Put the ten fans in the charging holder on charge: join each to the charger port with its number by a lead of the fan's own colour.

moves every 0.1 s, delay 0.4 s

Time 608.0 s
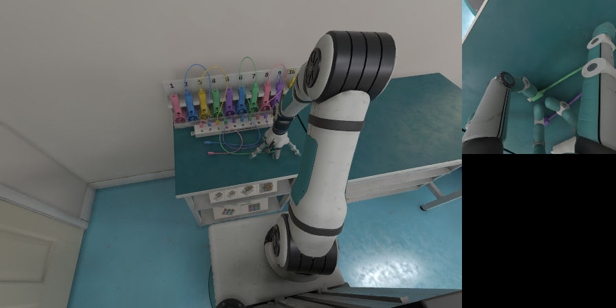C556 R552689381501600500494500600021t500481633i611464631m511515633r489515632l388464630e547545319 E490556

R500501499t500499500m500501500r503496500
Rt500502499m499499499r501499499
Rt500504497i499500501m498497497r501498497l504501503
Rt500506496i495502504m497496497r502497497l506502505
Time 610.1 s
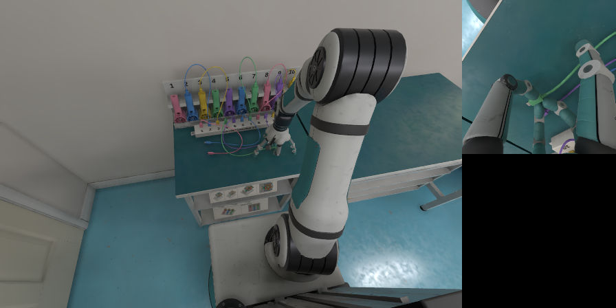C556 R552683381500600500493500600012t500487632i591471644m508511632r492512632l410471645e547542315 E490556

R496453497513503501500i501500500l499500500
R492445498517504501500t500511492m495491493r505490492l501500500
R482445503521507504500i499500501
R471452510524511508500t500509493m496492494r503492494l502501501
R461463516525513510500t500510493m496491494r503491494
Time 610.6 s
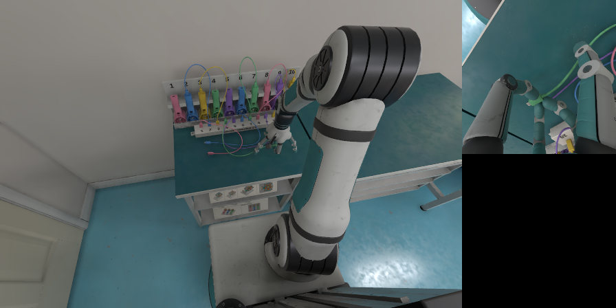C556 R552676381501600506495494600011t500487632i590471645m508511632r493512632l410471644e546539308 E490556

R457474519523513512500t500511492m495491493r503490493
R467485515516510511500
R481493510509506508500
R487496507505503506500
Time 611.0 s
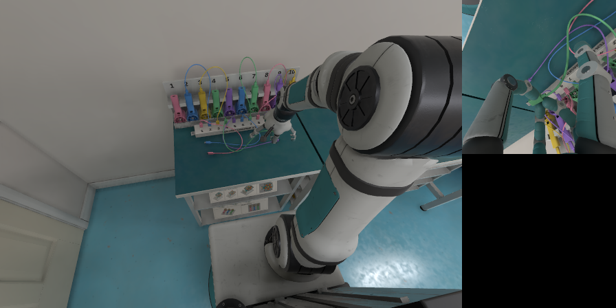C556 R543653384497593537507464593011t500487632i590471645m508511632r494512631l411471645e543531282 E490556

R487497505504503505500
R487496505505503505500
R487496505505503505500
R487496506505503505500
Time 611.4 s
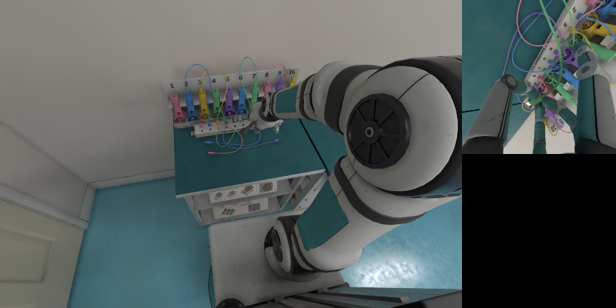C556 R530645392492580559528445579011t500487632i590471645m508511632r494512632l411471645e543530276 E490556

R488496506505503505500
R480495510508506510500
R466492516512509518500
R458491522515512524500m496490493r502489493
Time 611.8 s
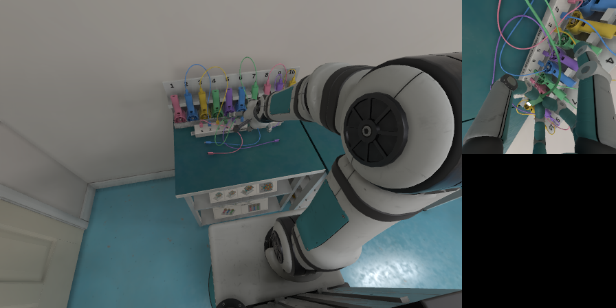C556 R524643394489575565536442573011t500487632i590471645m508511632r493512632l411471645e542530277 E490556

R458492525517514529500
R462495526518516533500
R467499525519516535500
R472502525519515535500
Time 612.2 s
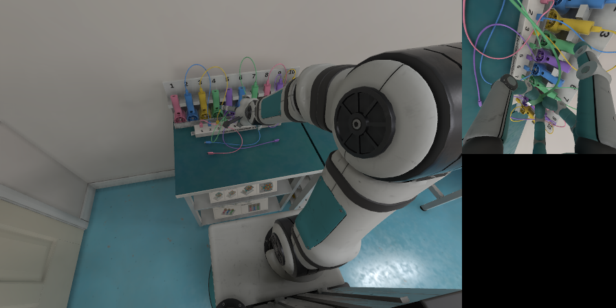C556 R514641400485564575552441562011t500487632i590471645m508511632r494512632l411471645e541530281 E490556

R476503527520512534500
R479504528519510531500
R486504527513506519500
R494503523506502507500t500511492m494492493r506492493
